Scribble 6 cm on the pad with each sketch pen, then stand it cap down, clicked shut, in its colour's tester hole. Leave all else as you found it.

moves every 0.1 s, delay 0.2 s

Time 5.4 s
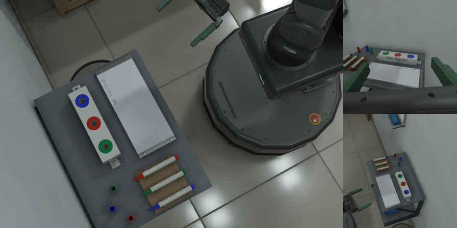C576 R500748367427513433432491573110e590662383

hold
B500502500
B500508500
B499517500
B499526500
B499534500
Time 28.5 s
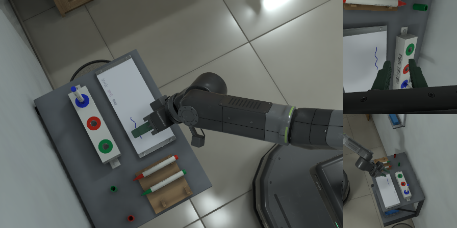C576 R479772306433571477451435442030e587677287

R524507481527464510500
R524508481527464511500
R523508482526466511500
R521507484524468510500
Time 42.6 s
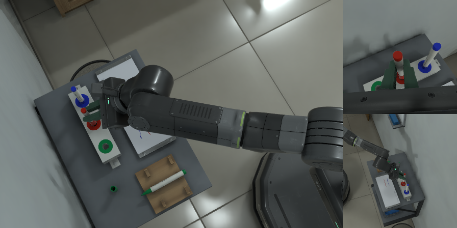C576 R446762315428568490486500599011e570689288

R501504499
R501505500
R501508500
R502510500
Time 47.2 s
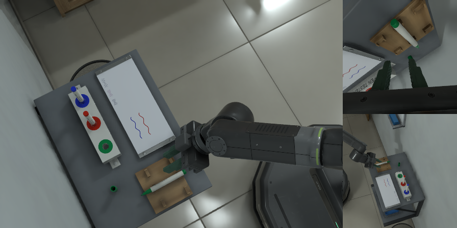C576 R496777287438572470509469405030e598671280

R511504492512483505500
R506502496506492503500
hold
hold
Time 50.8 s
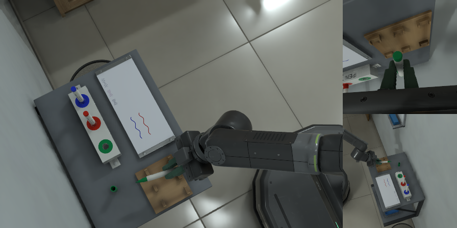C576 R495778283439573469524480405011e596671279

R494490522473535490500
R493490522473535491500
R493492521473535491500
R494493522472535491500
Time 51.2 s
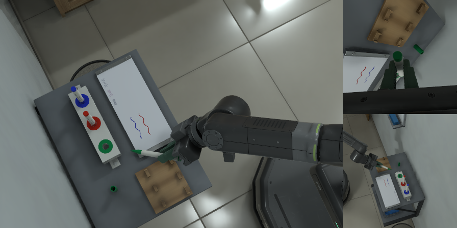C576 R492773293436572473470444423011e597671282

R494494522472535492500
R494494522472535493500
R494495522471534493500
R494496522471534493500
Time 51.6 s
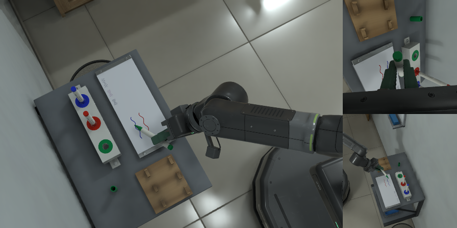C576 R488770303433571478433429478011e596672284

R494497522471534494500
R494498521471534495500
R494498522471534495500
R494499522471533495500
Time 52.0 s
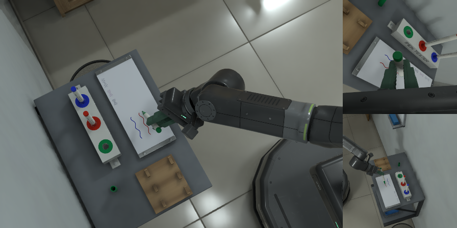C576 R485769313430569483431442544011e594673287

R494500520472532496500
R495501518474529497500
R497501514480523498500
R498500510486516499500
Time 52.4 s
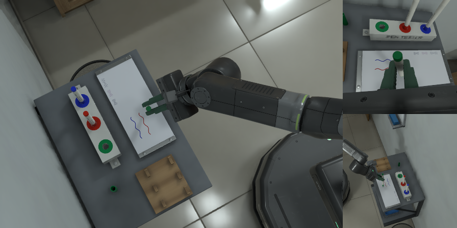C576 R482769323428568489468482593011e591676291

R499499504493508500500
R500499501
hold
hold
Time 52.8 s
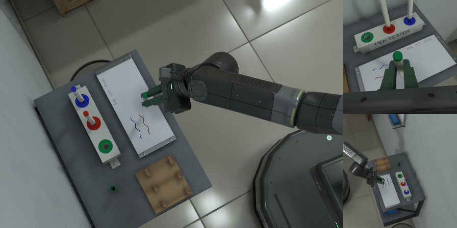C576 R480770327427568491487500599011e590676292

R501505499500500500500
R502509498
R501507495
R501503492
R504503491
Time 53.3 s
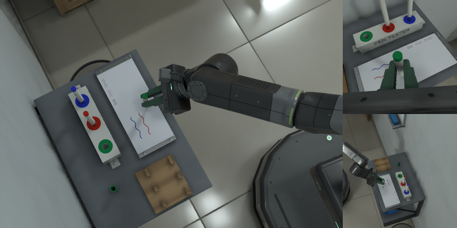C576 R481771327427567491487499599011e589677292

R507503492
R509503492
R509503492
R507503491
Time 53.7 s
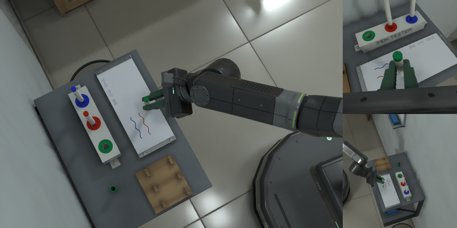C576 R482771325426567492488499599011e590676291

R503503489
R501503488
R501503488
R504503490
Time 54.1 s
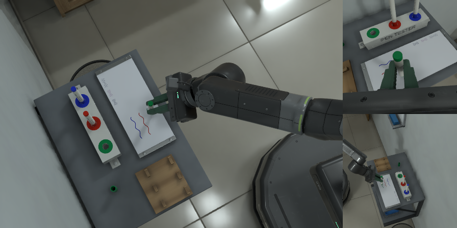C576 R484771321426567492488499599011e592675289

R507503492
R509503493
R509504493
R506503491
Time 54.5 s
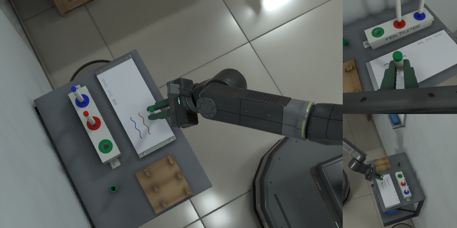C576 R485771318426567492488499599011e593674288

R503503489
R501503488
R501503488
R504503489
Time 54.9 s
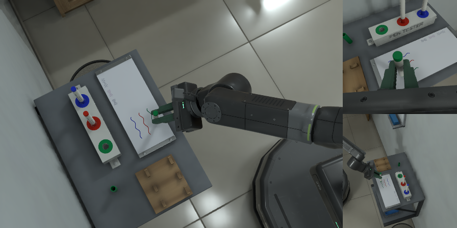C576 R487771316426567492488499599011e595673287

R507502491
R507497493
R505492494
R503491496
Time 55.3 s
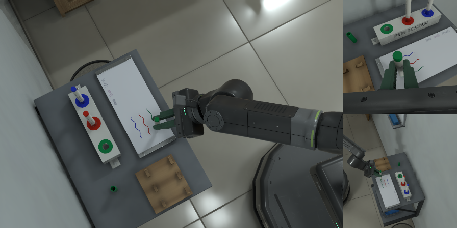C576 R488771312426567491488499599011e597672285

hold
hold
hold
R500490500
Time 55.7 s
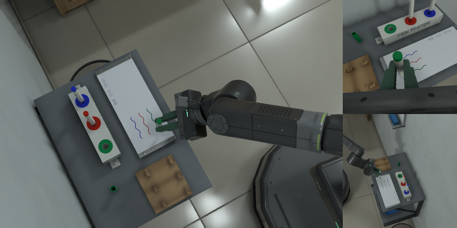C576 R490769311427568491487500599011e599671284

R499481498
R492479487500498500500
R481482474500497500500
R472489462500496500500
R466496455500495500500
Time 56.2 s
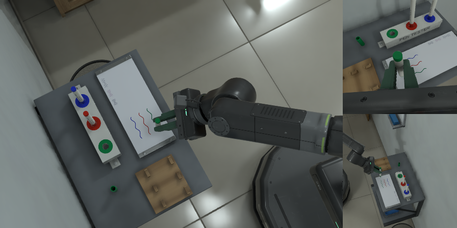C576 R487762307427568489485500599011e600670281

R464499452500494500500
R464499452500494501500
R468499457500495501500
R473500463499496501500
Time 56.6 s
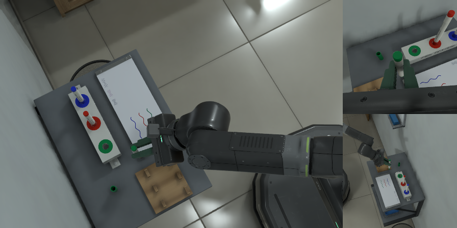C576 R472761287429569484478500597011e590674275

R481503474499497501500
R489505484
R496503492500499500500
hold
